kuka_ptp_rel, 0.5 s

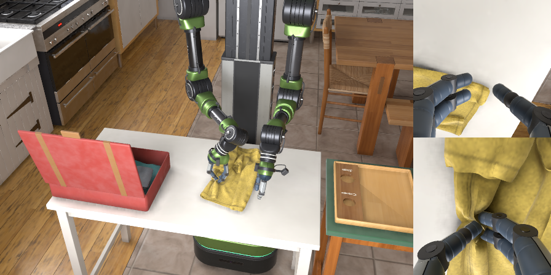R joints -41 2 85 -35 -107 -63, 392 -34 22, 0 0 -100, -16 99 0, 0, tips 0 -8 146, 12 4 147, -12 4 146. L joints -6 -1 101 -2 -60 -164, 525 161 97, 0 -14 -99, 99 12 -2, 26, tips 0 22 145, 12 -21 147, -12 -21 147. Torso joints 713. Base. Camera 1833 291 1232, -80 -21 -56, -24 97 -1

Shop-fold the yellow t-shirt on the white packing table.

R: PTP_REL {A1 -1.62, A2 1.20, A3 -0.93, A4 -0.03, A5 -0.38, A6 -0.10}
R: GRIP(0.2)
L: GRIP(26.1)
